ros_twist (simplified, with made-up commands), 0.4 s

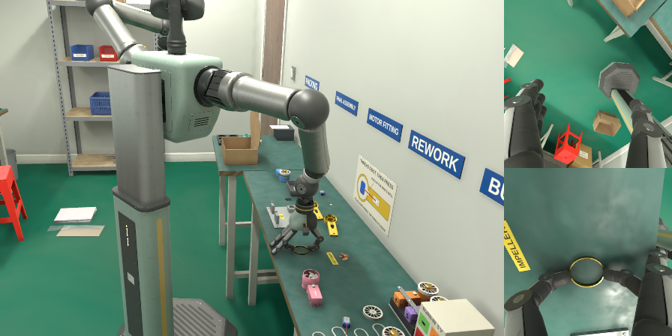R 194 -476 4, 0 0 -100, -74 67 0, 43, tips 0 -33 130, 23 94 136, 0 28 131, -23 94 136. L 314 464 376, 0 0 -100, 0 -100 0, 126, tips 0 76 145, 23 -74 147, 0 -74 147, -23 -74 147. Base. Camera -759 -1164 727, 67 65 -35, 71 -71 4

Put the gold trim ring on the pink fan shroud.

right_twist: {linear: {x: -0.011, y: -0.009, z: 0.045}, angular: {x: 0.00, y: 0.00, z: 0.00}}
right_gripper: {position: 0.028}
right_thumb: {thumb_x: 0.000, thumb_y: 0.000, thumb_z: 0.000}
right_index: {index_x: 0.000, index_y: -0.008, index_z: 0.007}
right_middle: {middle_x: 0.000, middle_y: -0.004, middle_z: 0.000}
right_ring: {ring_x: 0.000, ring_y: -0.007, ring_z: 0.005}
left_twist: {linear: {x: 0.001, y: -0.001, z: 0.000}, angular: {x: 0.00, y: 0.00, z: 0.00}}
left_gripper: {position: 0.126}
left_thumb: {thumb_x: 0.000, thumb_y: 0.000, thumb_z: 0.000}
left_index: {index_x: 0.000, index_y: 0.000, index_z: 0.000}
left_middle: {middle_x: 0.000, middle_y: 0.000, middle_z: 0.000}
left_ring: {ring_x: 0.000, ring_y: 0.000, ring_z: 0.000}
cmd_vel: {linear: {x: 0.000, y: 0.000}, angular: {z: 0.000}}
